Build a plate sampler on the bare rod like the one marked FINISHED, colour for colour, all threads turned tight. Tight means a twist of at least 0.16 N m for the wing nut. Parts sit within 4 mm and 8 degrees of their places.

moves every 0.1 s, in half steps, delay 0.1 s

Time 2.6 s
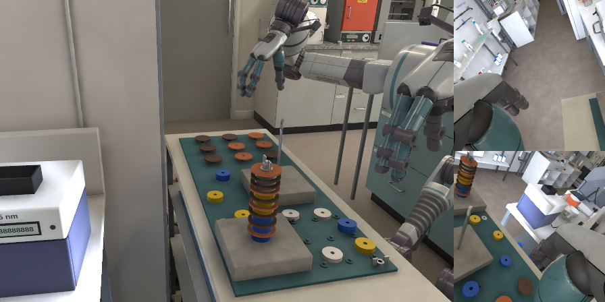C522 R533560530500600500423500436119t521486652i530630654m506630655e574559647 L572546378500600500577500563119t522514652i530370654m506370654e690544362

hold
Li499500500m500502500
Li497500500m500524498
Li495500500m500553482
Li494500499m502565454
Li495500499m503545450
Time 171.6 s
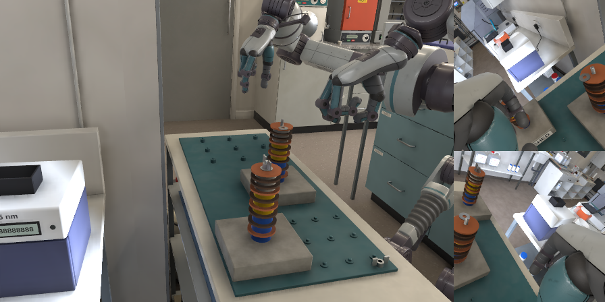C522 R525556524500600500432500427043t521514653i522601655m508554592e573543645 L567556440500600500599500512014t524466633i526418635m509446593e684513372

L434516571500506503500e422494538
L431516574500508503500e421498540
L435518572500508503500e420500544
L438520574499506504500e426502543
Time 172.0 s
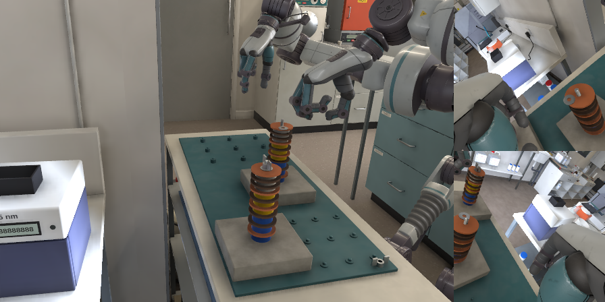C522 R525556524500600500431500427043t521514653i522601655m508554592e573543645 L554559454499600500600501507014t524466633i526417635m509446593e669512379

L444520573499506504500e430504544
L460522565e446504535
L479522551
L492514529
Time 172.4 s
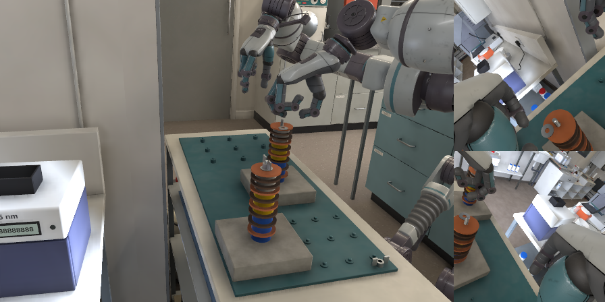C522 R525556524500600500432500427043t521514653i522601655m508554592e573543645 L544563469498600499600502503014t524466633i526417635m509446593e655513388

L500506510
hold
hold
L488518499
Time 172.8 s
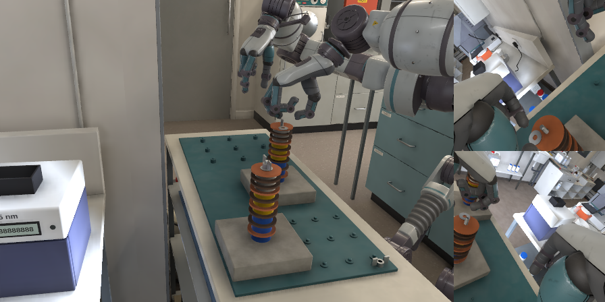C522 R525556524500600500432500427043t521514653i522601655m508554592e573543645 L543565472497600500600503503014t524466633i526417635m509446593e652513390

L478534500
L481538499
L493526500
hold
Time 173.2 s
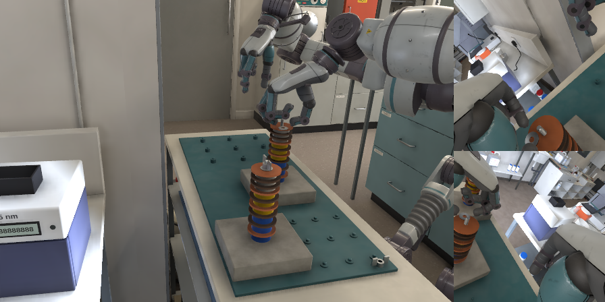C522 R525556524500600500432500427043t521514653i522601655m508554592e573543645 L539571472497600500600503503014t524466633i526417635m509446593e650517390

L503504500
hold
hold
hold
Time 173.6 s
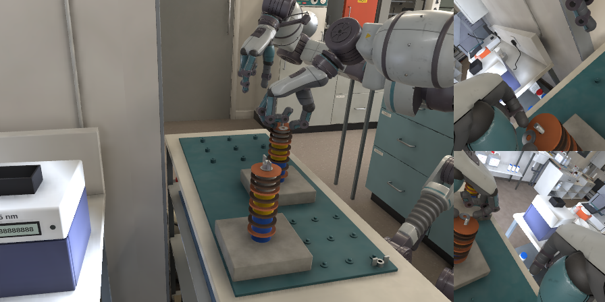C522 R525556524500600500432500427043t521514653i522601655m508554592e573543645 L540571472497600500600503503014t524466633i526418635m509446593e650517390

hold
hold
L500504500t500498500i500501500
Lt500495500i501505500
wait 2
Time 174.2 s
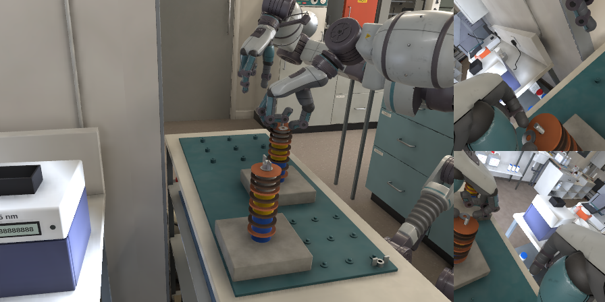C522 R525556524500600500432500427043t521514653i522601655m508554592e573543645 L540571472497600500600503503011t524464633i526419635m509446593e650517390

Li500504501
Li500504501
Li500504501
Lt500502500i500500499
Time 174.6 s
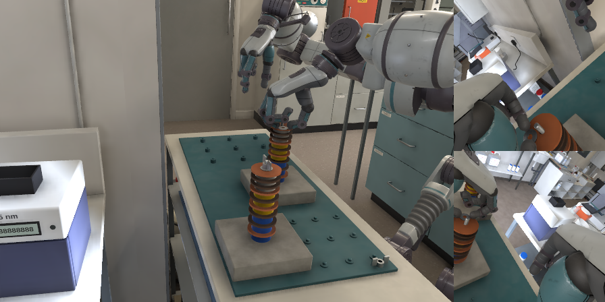C522 R525556524500600500432500427043t521514653i522601655m508554592e573543645 L540571472497600500600503503006t524461633i527425635m509446593e650517390

Lt500499499i500501499m500500497
L500504500i500501499m500501496
Lt500497499i500503500m500501496
L500498500m500500496
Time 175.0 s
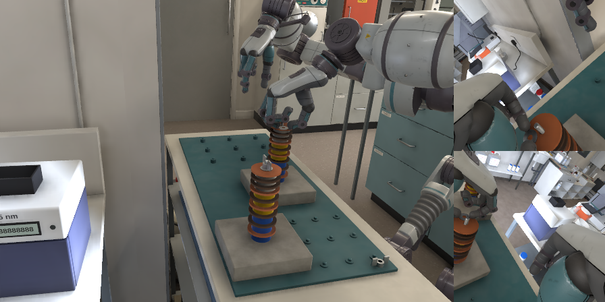C522 R525556524500600500432500427043t521514653i522601655m508554592e573543645 L540571472497600500600503503006t524462633i527425634m509446590e650517390

L500492500m500500496e503490502
L500488500t501496499i501503499m500500496e502488504
L500484500e502488504
L499480502i501504499m500500497
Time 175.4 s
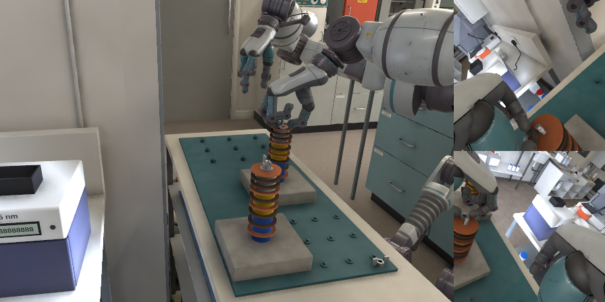C522 R525556524500600500432500427043t521514653i522601655m508554592e573543645 L540570472497600500600503503006t524462633i527426635m509446585e650516390

L500478500
L504476498t500496499i500504498m500499498
L505476496
L503486495
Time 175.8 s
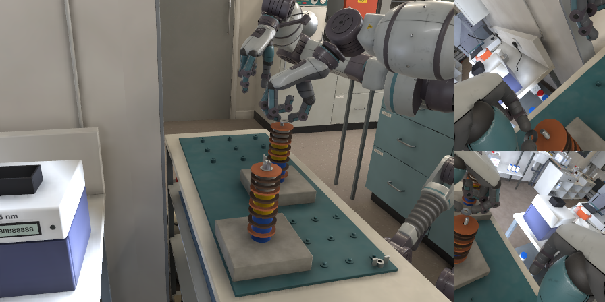C522 R525556524500600500432500427043t521514653i522601655m508554592e573543645 L540566472497600500600503503006t524462633i527426636m509446582e651514391

L500496497
L495506497
L494508498
hold
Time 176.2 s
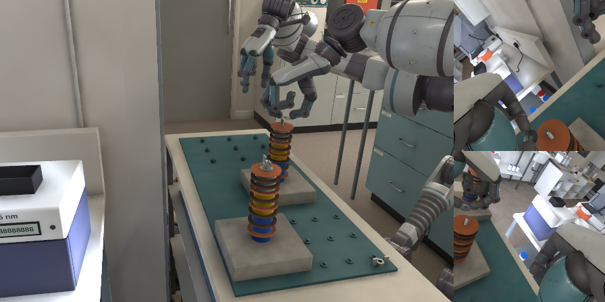C522 R525556524500600500432500427043t521514653i522601655m508554592e573543645 L540565471497600500600503503006t524462634i527426635m509445582e651514390

hold
hold
L500498510
L498498520499500502500
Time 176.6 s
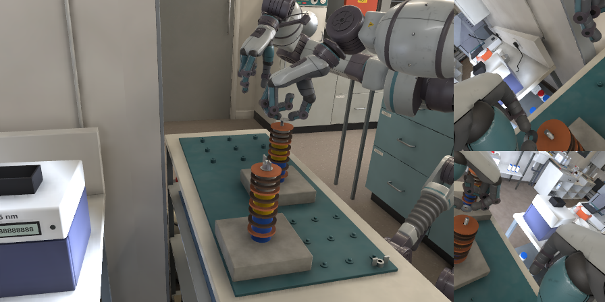C522 R525556524500600500432500427043t521514653i522601655m508554592e573543645 L540565471497600500600503503006t524462634i527426635m509445582e651514390

L498496528497500500500
L499496526
L499496519e494486513
L500500510
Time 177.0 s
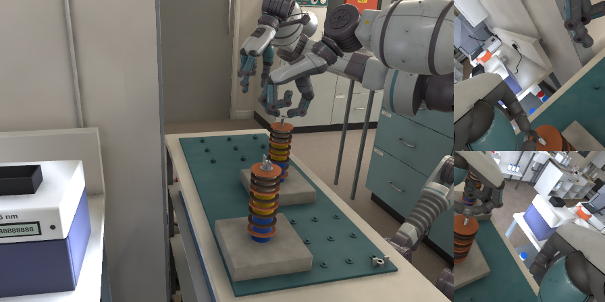C522 R525556524500600500432500427043t521514653i522601655m508554592e573543645 L539564476497600499600503503006t524462634i527426635m509445582e648512394

L500502503
L500506500
L500506500
L500506500
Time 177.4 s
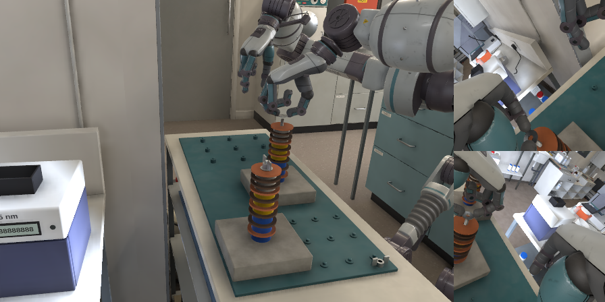C522 R525556524500600500432500427043t521514653i522601655m508554592e573543645 L540565477497600499600503503006t524462634i527426635m509445582e648512394

L500504500
hold
hold
L500502500
L500504500
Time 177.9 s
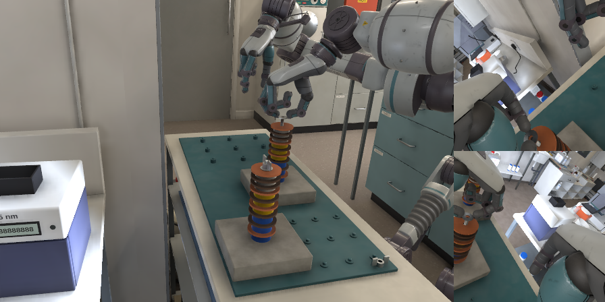C522 R525556524500600500432500427043t521514653i522601655m508554592e573543645 L540566477497600499600503503006t524462634i527426635m509445582e648512394

L500506500
L500506500
L500506500
L500504500
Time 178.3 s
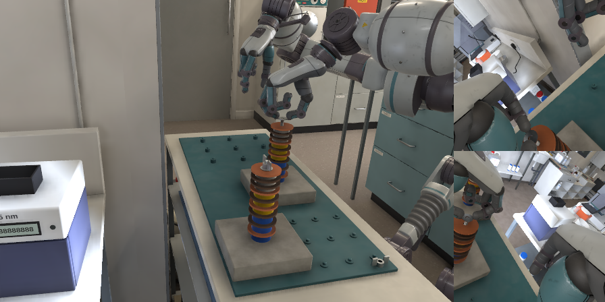C522 R525556524500600500432500427043t521514653i522601655m508554592e573543645 L540567477497600499600503503006t524462634i527426635m509445582e648513394

hold
L500502500
hold
hold
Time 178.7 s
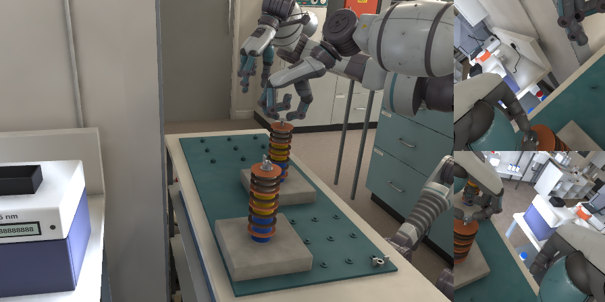C522 R525556524500600500432500427043t521514653i522601655m508554592e573543645 L539567477497600499600504503006t524462634i527426635m509445582e648513394

L500504500
L500508500
L500512500
L498512499
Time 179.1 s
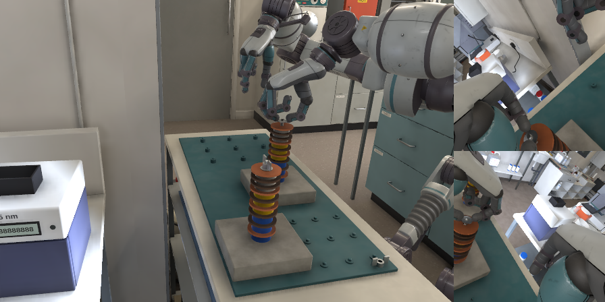C522 R525556524500600500432500427043t521514653i522601655m508554592e573543645 L539568477497600499600503503006t524462634i527426635m509445582e648514393

L500512500
L500512500t500497499i500503499m500500499
L500508500t500499500i500501500
L500504500t500501500i500499500m500500501
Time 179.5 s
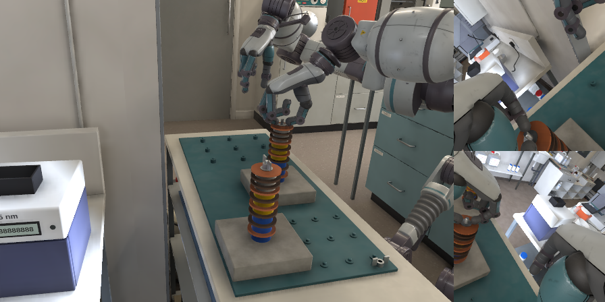C522 R525556524500600500432500427043t521514653i522601655m508554592e573543645 L539571477497600499600503503006t524462634i527426636m509445581e647515393

Lm500500501
Lt500502500i500498500
hold
Lt500504500i499496500
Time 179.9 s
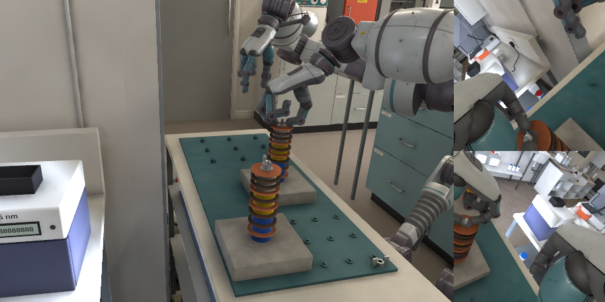C522 R525556524500600500432500427043t521514653i522601655m508554592e573543645 L539571477497600499600504503008t524463633i527425635m509445582e647515393

Lt500507502i498491500m500500503
Lt500507501i499491500m500501507
Lt500505500i499493500m500500507
L500498500t500503499i500499500m500500506
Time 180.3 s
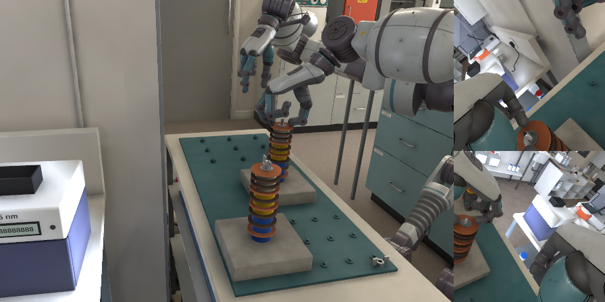C522 R525556524500600500432500427043t521514653i522601655m508554592e573543645 L539571477497600499600503503018t524469634i525416635m509446587e647515393

L500482497i500502500m500500504
L499464487t500497500m500500503e511484498
L503454458500506500500t500498499i500501499e530486482
L508458430500512500500t500497499i500502499m500500497e545500463
